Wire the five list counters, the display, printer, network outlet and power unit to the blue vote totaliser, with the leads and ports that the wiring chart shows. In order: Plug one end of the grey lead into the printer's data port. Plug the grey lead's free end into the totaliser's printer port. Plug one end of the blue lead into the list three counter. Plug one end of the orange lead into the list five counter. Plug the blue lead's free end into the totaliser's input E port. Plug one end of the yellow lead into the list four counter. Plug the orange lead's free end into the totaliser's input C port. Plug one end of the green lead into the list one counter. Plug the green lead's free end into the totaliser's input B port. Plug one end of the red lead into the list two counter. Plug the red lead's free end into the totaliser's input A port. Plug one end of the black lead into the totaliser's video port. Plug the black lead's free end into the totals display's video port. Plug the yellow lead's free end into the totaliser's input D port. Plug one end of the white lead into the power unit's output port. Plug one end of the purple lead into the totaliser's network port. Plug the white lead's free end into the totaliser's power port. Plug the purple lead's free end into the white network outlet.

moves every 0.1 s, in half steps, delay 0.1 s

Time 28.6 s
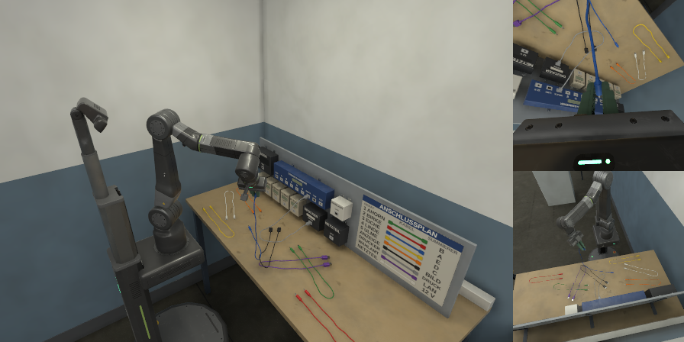C527 R499670529514583554403500526010e410591536

R532468506503528499500
R524504548500526500500
R513540581497522501500
R507560597496518500500
R502566600495516502500
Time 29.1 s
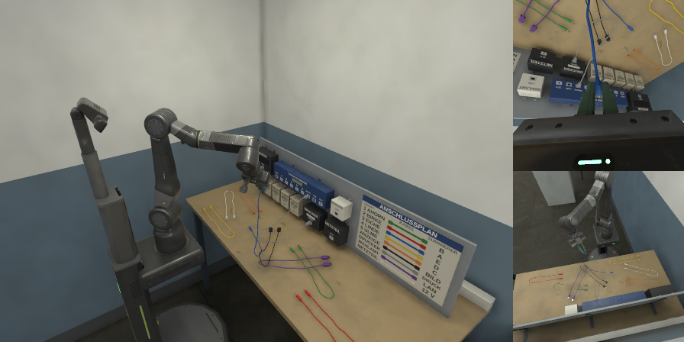C527 R507669539526583549412499548010e408590537

R500568599495514502500
R501570601495514502500
R501570601495514502500
R500570599495514502500
R500570599495514502500
